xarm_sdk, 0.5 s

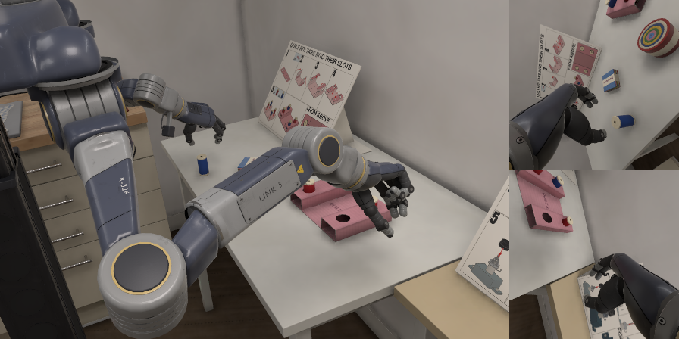R 517 -359 916, 34 -33 -88, 80 59 9, 39, tips 15 20 124, 23 74 126, 6 74 125, -10 41 65, -21 39 60. L 363 270 871, 10 49 -87, -98 20 0, 54, tips 15 -12 125, 24 -81 126, 7 -81 125, -10 -40 66, -22 -39 59. Base. Camera 78 -917 1391, 30 84 -46, 92 -38 -10
right.set_servo_cartesian([517.0, -359.2, 916.1, 174.4, 27.7, 123.8])
right.set_gripper_position(348)
right.move_thumb(14.7, 19.9, 124.2)
right.move_index(23.4, 74.3, 125.6)
right.move_middle(6.3, 74.2, 124.9)
right.move_ring(-9.8, 40.8, 65.5)
right.move_little(-21.2, 38.6, 59.7)
left.set_servo_cartesian([362.6, 270.2, 871.1, -179.7, 29.9, -101.4])
left.set_gripper_position(480)
left.move_thumb(14.7, -12.0, 124.9)
left.move_index(24.0, -81.5, 125.5)
left.move_middle(6.6, -81.1, 125.5)
left.move_ring(-9.9, -40.3, 65.6)
left.move_little(-21.7, -39.2, 59.3)
base.move(0.0, 0.0, 0.0)

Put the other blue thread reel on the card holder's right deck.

right.set_servo_cartesian([524.9, -358.8, 911.4, 174.8, 27.5, 124.0])
right.set_gripper_position(347)
right.move_thumb(14.6, 20.0, 124.2)
right.move_index(23.4, 74.4, 125.6)
right.move_middle(6.3, 74.3, 124.9)
right.move_ring(-9.8, 40.7, 65.1)
right.move_little(-20.7, 38.6, 59.3)
left.set_servo_cartesian([370.0, 270.3, 867.8, -180.1, 30.0, -101.6])
left.set_gripper_position(482)
left.move_thumb(14.8, -11.8, 124.9)
left.move_index(23.9, -81.4, 126.1)
left.move_middle(6.6, -81.3, 125.5)
left.move_ring(-10.0, -40.2, 65.4)
left.move_little(-21.5, -39.2, 59.4)
base.move(-20.7, 0.1, 0.0)
